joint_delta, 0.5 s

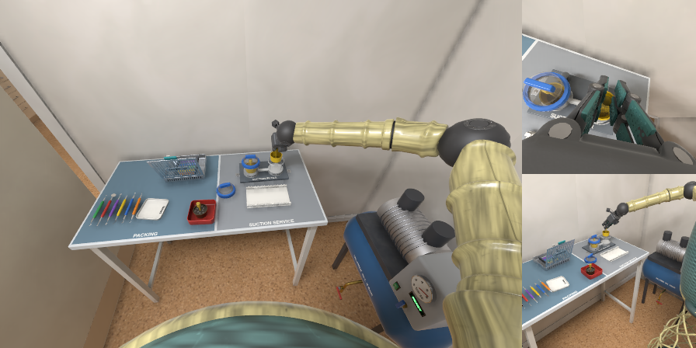R joints 95 32 71 94 -129 -51 -108, 943 -53 174, 68 12 -73, 18 -98 0, 14. Torso joints 760. Camera 133 2 753, 73 2 -69, 2 -100 0

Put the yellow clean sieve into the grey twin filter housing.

R463493491485450519528486 T497
